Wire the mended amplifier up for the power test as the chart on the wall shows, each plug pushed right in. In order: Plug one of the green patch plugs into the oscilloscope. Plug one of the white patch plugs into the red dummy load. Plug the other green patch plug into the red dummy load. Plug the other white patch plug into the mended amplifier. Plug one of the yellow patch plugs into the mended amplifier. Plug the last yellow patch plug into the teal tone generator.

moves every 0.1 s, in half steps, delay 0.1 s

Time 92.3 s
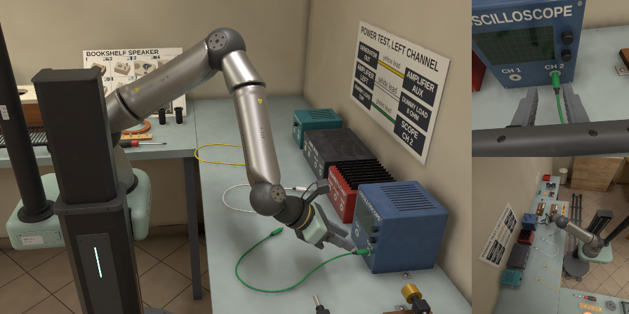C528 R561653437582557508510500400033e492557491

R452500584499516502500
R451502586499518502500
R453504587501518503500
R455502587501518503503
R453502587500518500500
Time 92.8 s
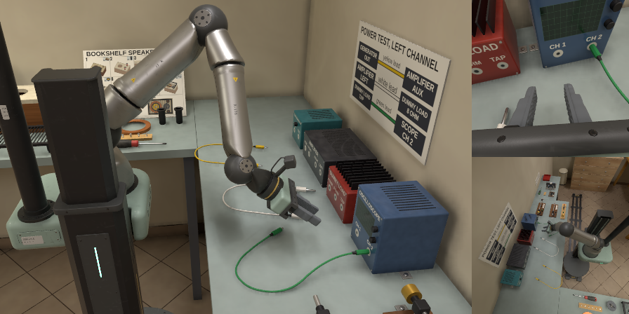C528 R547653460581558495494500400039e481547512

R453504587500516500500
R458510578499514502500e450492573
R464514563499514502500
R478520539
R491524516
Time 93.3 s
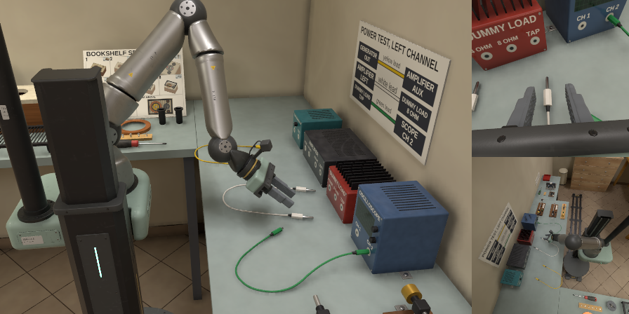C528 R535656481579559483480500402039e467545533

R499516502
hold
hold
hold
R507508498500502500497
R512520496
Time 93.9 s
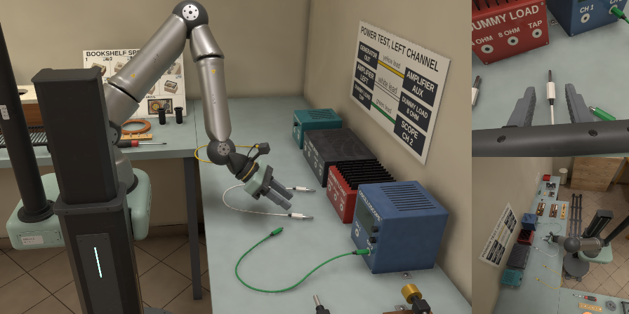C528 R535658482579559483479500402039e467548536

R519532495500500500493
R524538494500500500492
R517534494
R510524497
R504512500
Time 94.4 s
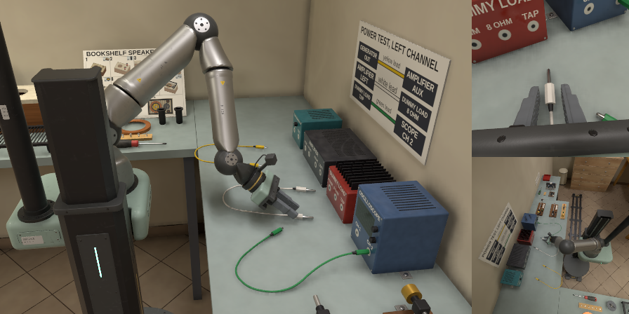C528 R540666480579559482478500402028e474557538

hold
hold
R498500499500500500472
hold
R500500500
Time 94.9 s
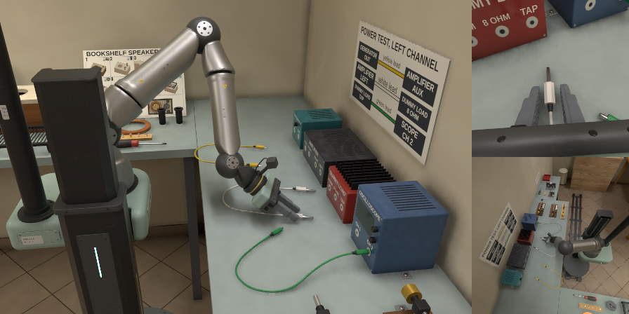C528 R540668480579559482479500402014e475559538

hold
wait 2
R500488500
R501474503500498500500e487470484
R512466509500490500500
R523468518500480500500
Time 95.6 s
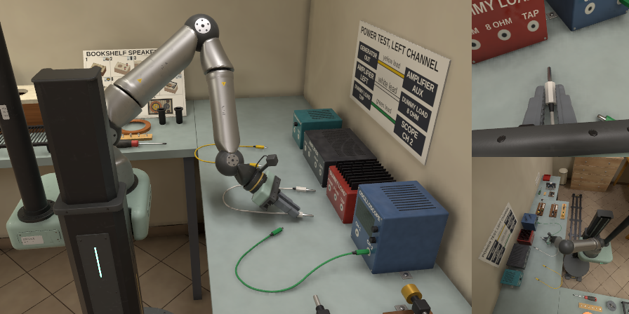C528 R540665481579559483479499402014e474556537

R531478525500472500500
R534490529502468501500
R532498528502470501500
R531498525501474498500
R528498517501482498500
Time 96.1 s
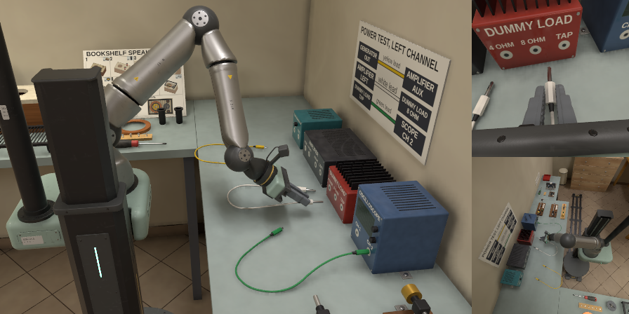C528 R548660487581559503504500400014e475551529

R525500508500492500500
R514500503
R504500501
hold
R500500500500498500500
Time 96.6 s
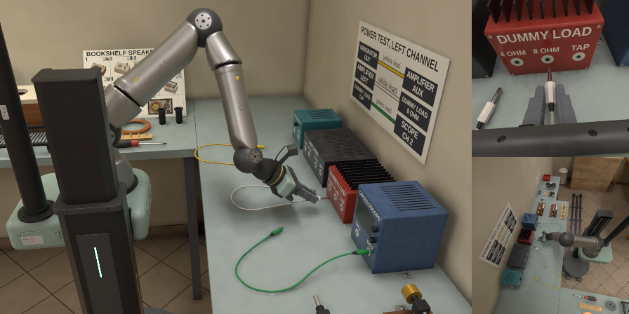C528 R553660490580559510512500401014e477552528

hold
hold
R508498501
R518498503
R518498503
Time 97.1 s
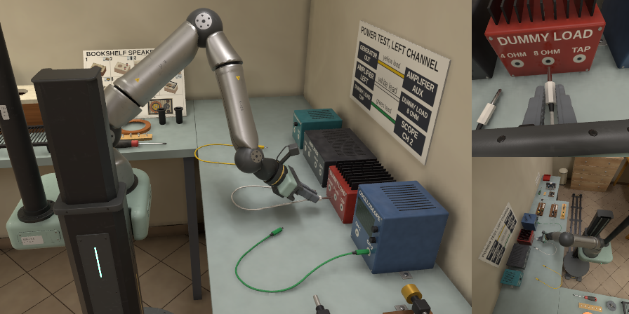C528 R554660490580559510513500401014e477552527

R516498502
R519500501
R521500502
R525500503e505502493
R525500503e506502491
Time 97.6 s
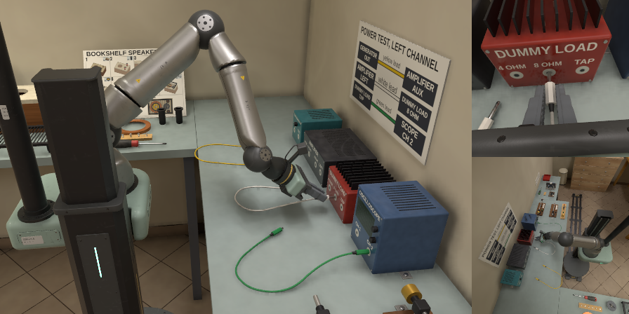C528 R560660491580559510513500401014e478553527

R526500504
R525498503
R527498502
R527498502
hold
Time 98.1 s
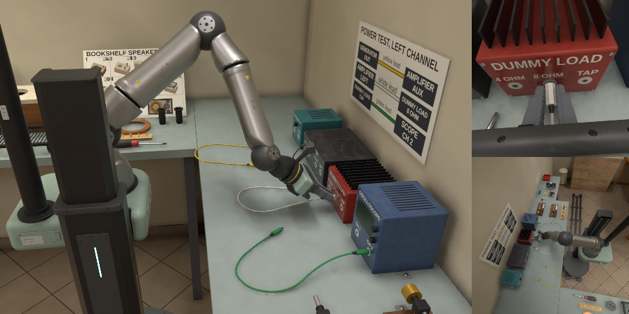C528 R564660492580560510513500401014e479553525

hold
R506498500
R502500501
R498500499
R494500498
hold
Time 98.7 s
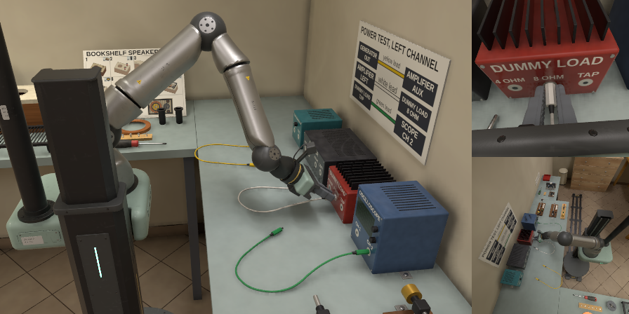C528 R565660492580559510513500401014e480554526

hold
R494500498500502500514
hold
hold
hold
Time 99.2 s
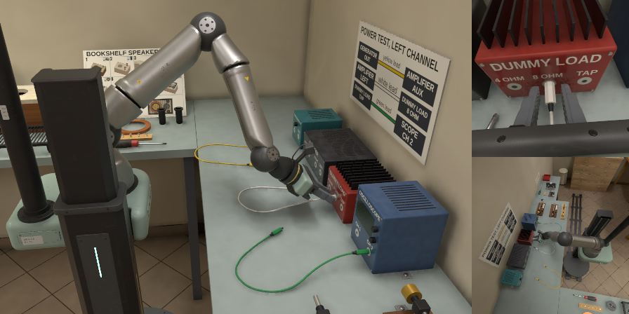C528 R564660491580559510512500401028e480554526

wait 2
R489492500500500500503
R475482497500498500506
R457470489500494500500
R439466480499490502507
R429478461499480502500
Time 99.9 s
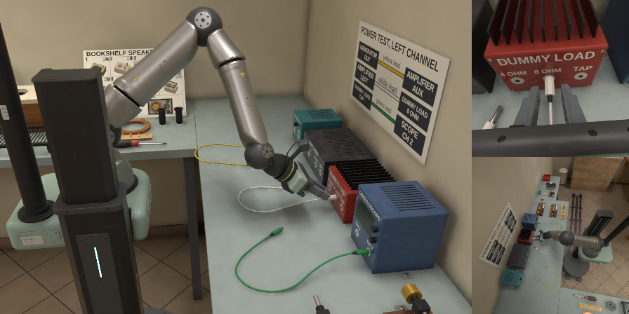C528 R559656490580559511514500401028e477549525

R425494444500470500509e517484431
R424500437500466500500e529496421
R422500437501464503500
R422504437501462503500
R423506435499462502503
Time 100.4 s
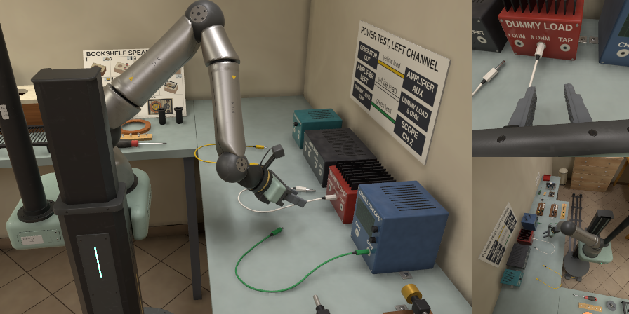C528 R538653476574560532540500408037e480545508

R427508439499466502500
R437512447500470500500
R460520465500482500500
R484526487501492503500
R496518499
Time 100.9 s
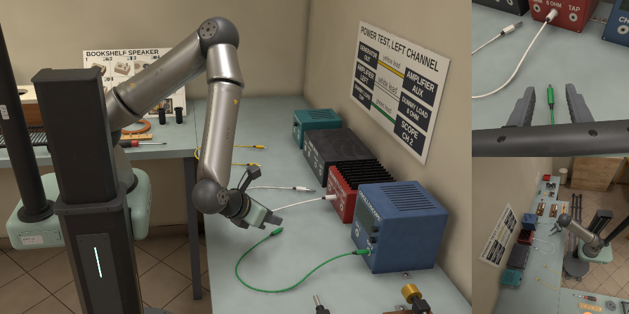C528 R521656461562560550563499423040e488552490

R501506498500500500500
hold
R500500500
R500502500500500500496
R503510503
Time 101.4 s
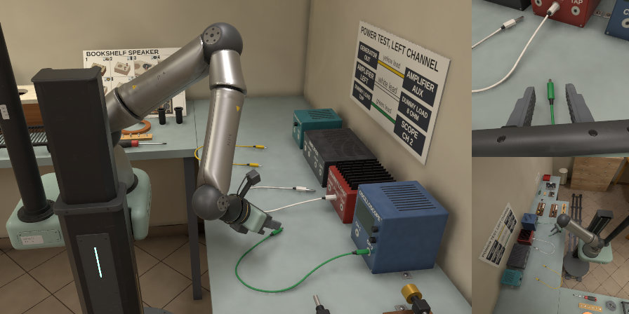C528 R521658460561560551564500423040e490554489

R510518508500500500491
R516532513
R519540516
R516536513
R508524507
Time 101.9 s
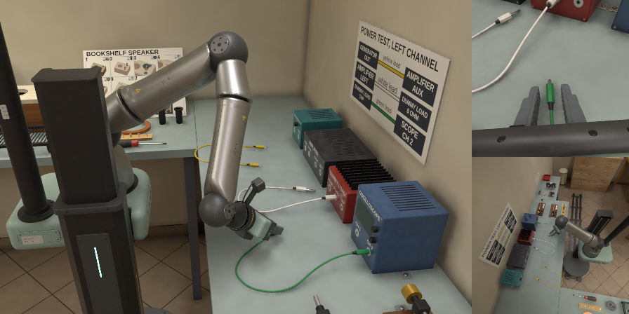C528 R524666464561560552564500424028e493559489

R503512503
R500504500500500500497
R500500500
R500500500500500500473
hold
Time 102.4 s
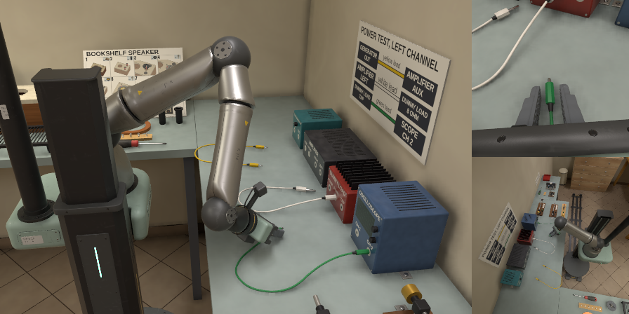C528 R525668464561560552564500423013e494562490

hold
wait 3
R500488500
R502474501500502500500
R515460506500508500500
R533456513500516500500
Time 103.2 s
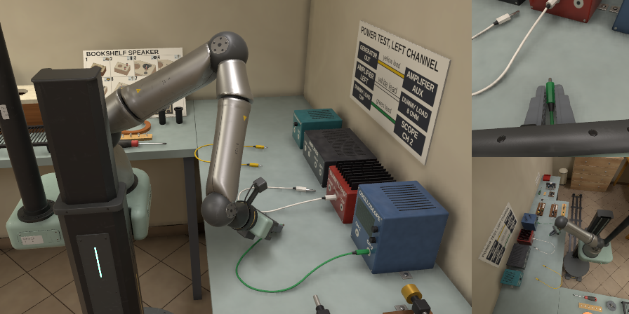C528 R525664464562560551563500422011e493559490

R549470522500524500500
R561488524500530500500
R567496527500534500500
R566496528498534499500
R564496528498534499500
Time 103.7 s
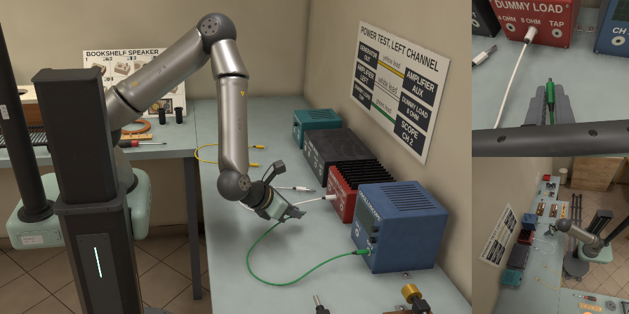C528 R541659471573560533541500409011e486551502

R563496525500534500500
R561498524500530500500
R556500522500526500500
R543506515500518500500
R527510507
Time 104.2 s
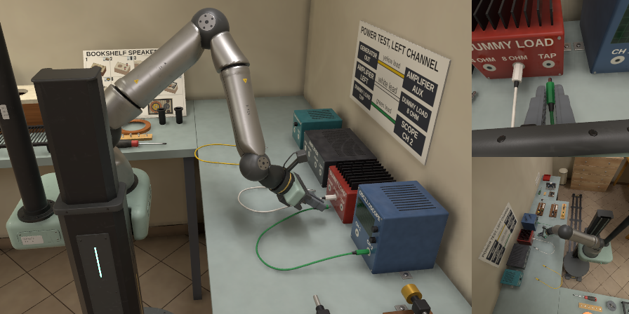C528 R557658478579560512514500401011e482550515

R513508501
hold
R500500500
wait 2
R506500500
R514498503
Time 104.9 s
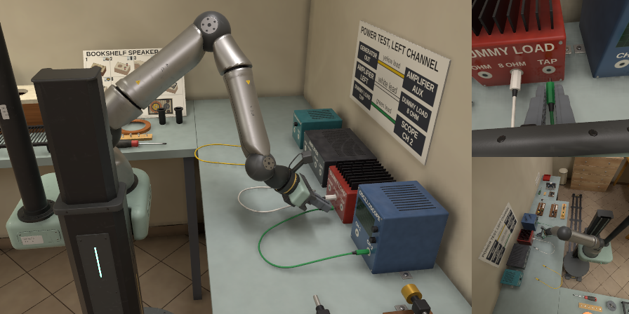C528 R560660478579560510513500401011e483552517

R516498502
R516498502
R514500501
R514500501
R514500501
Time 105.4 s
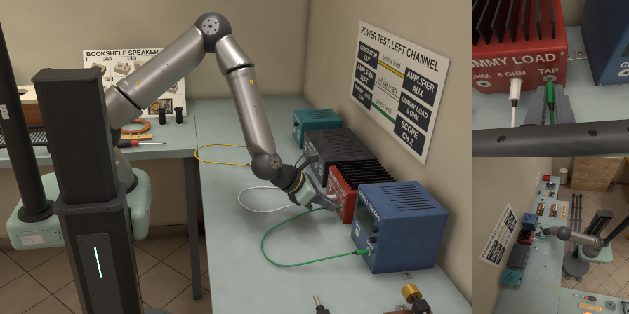C528 R564660479579560511513500401011e483553517

R518500503
R521500502
R523500503
hold
hold
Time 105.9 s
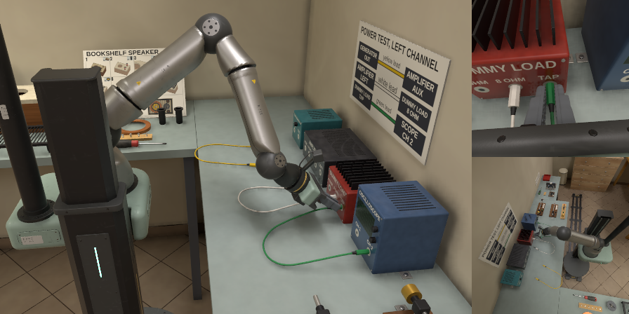C528 R566660479578561510513500401011e484553517

R508498501
R504498500
R500500500
R496500499
hold
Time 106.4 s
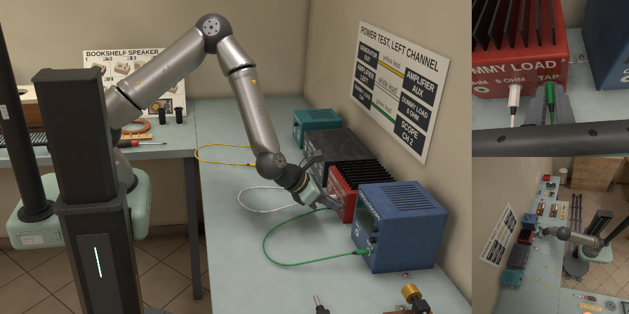C528 R566660479579561511513500401011e484554517

hold
R496500500500500500514
hold
hold
hold
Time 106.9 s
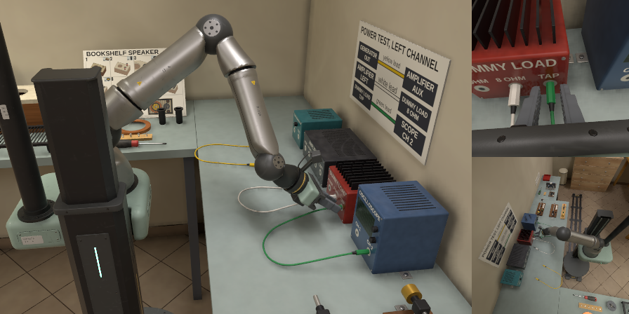C528 R565660479579560511513500401025e484554517

hold
hold
R492492499
R479484498500500500508
R462472502500502500500
R453466516500504500510
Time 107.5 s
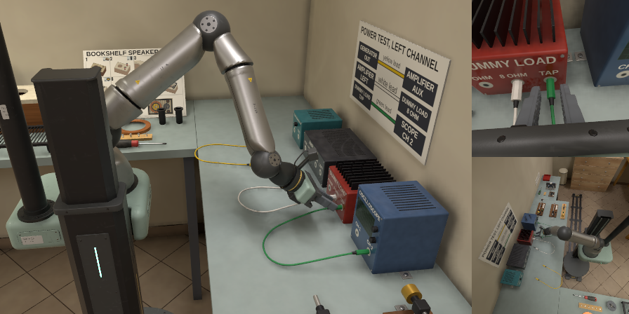C528 R562657479579560510513500401033e482552517

R454476544498512499500e448464538
R461492571498520499500
R466500585501524498500
R470502587501526498503
R469504589499526497500
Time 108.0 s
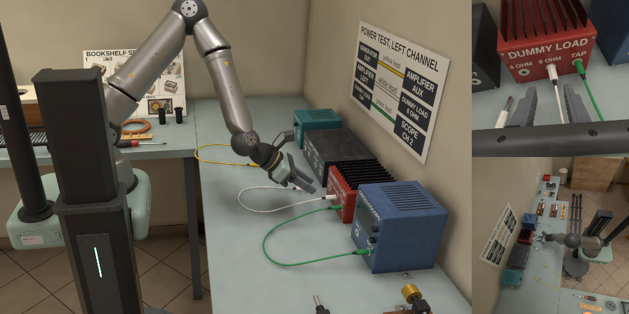C528 R550653495581559498497500400038e468544531

R468504586499524497500
R472508577501522498500
R479514565501518498500e438536574
R487520538498512499500e466534549
R495522513e492526525
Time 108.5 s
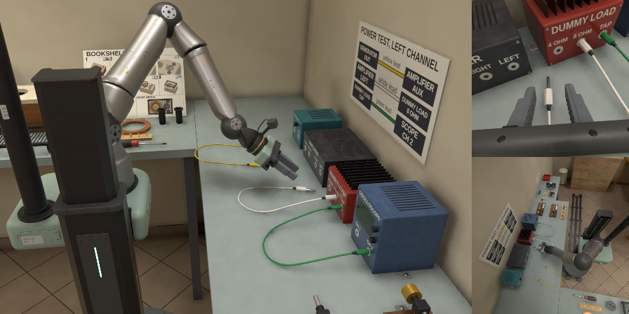C528 R543656516579558481477500403038e448551556

R499516502e503514508
Re504504501
hold
hold
R505508498
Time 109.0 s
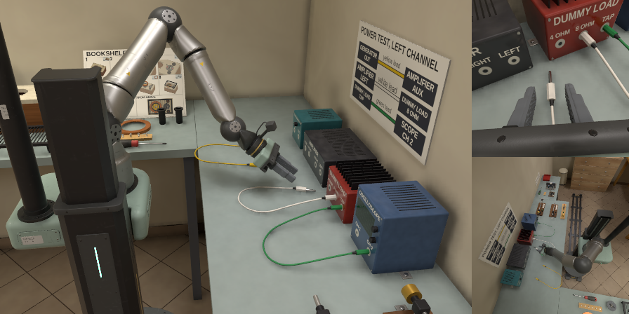C528 R542658516579558480476500403038e447555559

R512518496500500500491
R521532495
R524540493
R517536494
R510522497
